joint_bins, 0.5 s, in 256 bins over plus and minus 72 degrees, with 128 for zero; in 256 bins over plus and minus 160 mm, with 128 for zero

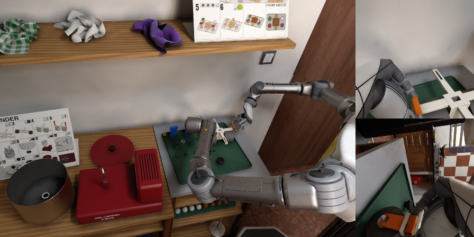R joints 41 60 -49 96 128 -64 -140, 575 -195 926, 39 63 -67, -83 56 4, 22, tips 14 24 134, 17 77 136, 7 47 80, -11 44 72. L joints 54 31 -60 87 70 -43 36, 674 -46 930, -30 -46 -84, -85 53 1, 18, tips 15 -27 134, 16 -73 135, 7 -49 68, -11 -46 60. Torso joints 808. Base. Camera 176 842 1915, 46 -58 -67, -74 -67 7

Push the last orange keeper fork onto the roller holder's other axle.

128 128 128 128 128 128 128 7 130 145 123 130 111 123 128 128 126 128 128 126 128 128 128 128 128 128 128 8 128 128 127 128 128 128 128 128 128 128 128 128 128 128 128 128
